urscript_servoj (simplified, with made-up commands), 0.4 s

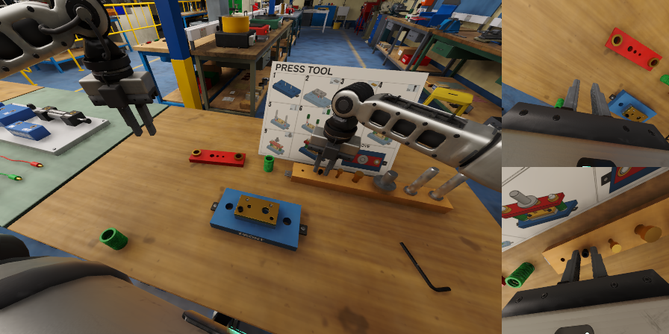R joints 82 18 -84 76 82 -92 -114, 507 -63 48, 0 0 -100, -14 -99 0, 20. L joints 113 80 -95 112 -80 105 -124, 361 380 182, 0 0 -100, 41 -91 0, 22. Torso joints 415. Base. Head 19 46. Camera 116 26 409, 66 22 -72, 32 -95 0
right: servoj([1.4306, 0.3165, -1.4610, 1.3350, 1.4252, -1.6027, -1.9902])
right: rq_move(209)
left: servoj([1.9652, 1.4000, -1.6539, 1.9471, -1.3957, 1.8280, -2.1555])
left: rq_move(204)
set_torso([0.415])
set_base([0.000, 0.000, 0.0000])
set_head([0.3282, 0.8003])

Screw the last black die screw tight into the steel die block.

right: servoj([1.4684, 0.3191, -1.4706, 1.3413, 1.4594, -1.6137, -1.9842])
right: rq_move(255)
left: servoj([1.9659, 1.4013, -1.6535, 1.9478, -1.3954, 1.8287, -2.1557])
set_base([0.000, 0.000, -0.0001])
set_head([0.3298, 0.7994])
